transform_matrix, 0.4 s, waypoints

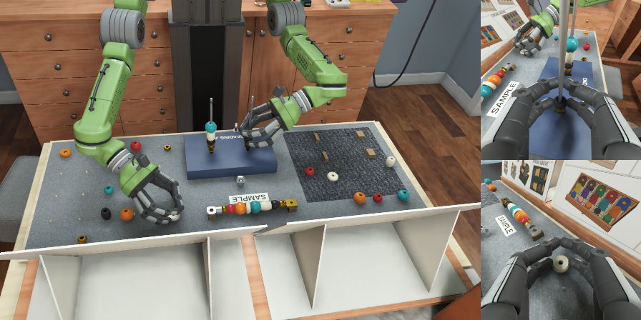R 705 -156 41, 57 67 -47, 76 -65 0, 0, tips 18 -7 146, 18 6 146, -18 19 147, -18 -21 146. L 517 45 95, 15 -87 -47, -98 -17 0, 0, tips 18 7 146, 18 -6 146, -18 -18 146, -18 17 146. Base. Camera 1249 -132 757, -69 16 -71, 16 99 6
right matrix: 0.305 0.763 0.569 0.705 0.360 -0.646 0.673 -0.156 0.882 0.000 -0.472 0.041; gripper: 0.000; thumb: 0.018 -0.007 0.146; index: 0.018 0.006 0.146; middle: -0.018 0.019 0.147; ring: -0.018 -0.021 0.146
left matrix: 0.086 -0.985 0.152 0.517 -0.462 -0.175 -0.870 0.045 0.883 0.005 -0.470 0.095; gripper: 0.000; thumb: 0.018 0.007 0.146; index: 0.018 -0.006 0.146; middle: -0.018 -0.018 0.146; ring: -0.018 0.017 0.146
base: 0.000 0.000 0.000

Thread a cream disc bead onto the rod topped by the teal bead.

right matrix: 0.267 0.824 0.499 0.678 0.390 -0.566 0.726 -0.137 0.881 0.000 -0.473 0.109; thumb: 0.018 -0.005 0.145; index: 0.018 0.003 0.144; middle: -0.018 0.014 0.144; ring: -0.018 -0.015 0.145
left gripper: 0.036; thumb: 0.018 0.026 0.146; index: 0.018 -0.026 0.146; middle: -0.018 -0.025 0.146; ring: -0.018 0.026 0.146
